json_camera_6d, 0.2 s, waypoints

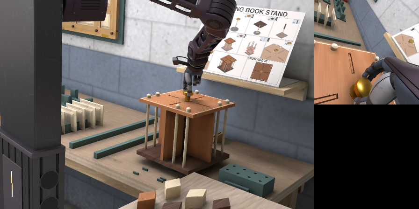R 113 -44 1716, -6 96 27, -5 -27 96, 41, tips 13 13 105, 20 66 105, 6 66 105, -8 34 52, -18 33 46. Base. Camera 696, 6 -96 -27
{"arm": {"position": [0.113, -0.044, 1.716], "rotation": [-0.997, -0.046, -0.068, -0.053, -0.272, 0.961], "gripper": 0.041, "thumb": [0.013, 0.013, 0.105], "index": [0.020, 0.066, 0.105], "middle": [0.006, 0.066, 0.105], "ring": [-0.008, 0.034, 0.052], "little": [-0.018, 0.033, 0.046]}, "base": [0.000, 0.000, 0.000]}

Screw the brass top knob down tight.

{"arm": {"position": [0.113, -0.044, 1.715], "rotation": [-0.978, -0.005, -0.210, -0.201, -0.277, 0.940], "gripper": 0.040, "thumb": [0.013, 0.013, 0.105], "index": [0.020, 0.066, 0.105], "middle": [0.006, 0.065, 0.105], "ring": [-0.008, 0.034, 0.053], "little": [-0.018, 0.033, 0.047]}, "base": [0.000, 0.000, 0.000]}
